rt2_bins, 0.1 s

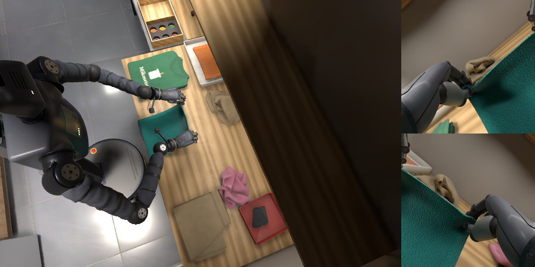R 606 -123 885, 49 8 -87, 85 14 50, 0, tips 14 45 121, 20 57 125, 5 57 125, -13 51 122, -27 54 110. L 616 90 887, 48 -13 -86, -84 22 -50, 0, tips 16 -47 121, 22 -57 126, 4 -55 125, -12 -50 122, -28 -52 109. Base. Camera 429 -482 2136, 17 27 -95, 94 -35 7

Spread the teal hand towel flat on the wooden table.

0 124 128 127 129 126 128 255 128 128 128 128 128 128 128 128 128 128 128 128 128 128 128 124 128 128 127 126 128 255 128 128 128 128 128 128 128 128 128 128 128 128 128 128 128 128 128 128
